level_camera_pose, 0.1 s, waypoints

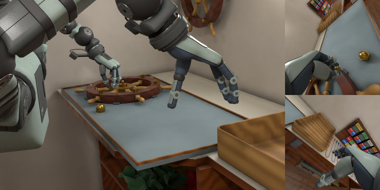R 85 198 658, 0 100 1, 98 0 20, 81, tips 13 -10 103, 18 89 104, 3 90 105, -11 90 102. L -135 352 1415, 3 100 0, -90 3 43, 6, tips 12 -27 104, 21 -48 107, 5 -45 104, -9 -37 47. Base. Camera 438, -2 27 96, 100 7 0
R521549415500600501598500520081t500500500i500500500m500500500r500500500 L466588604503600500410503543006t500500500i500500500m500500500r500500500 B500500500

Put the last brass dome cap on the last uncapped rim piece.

L462589613503600500406502534000t503489496i497510496m501501500
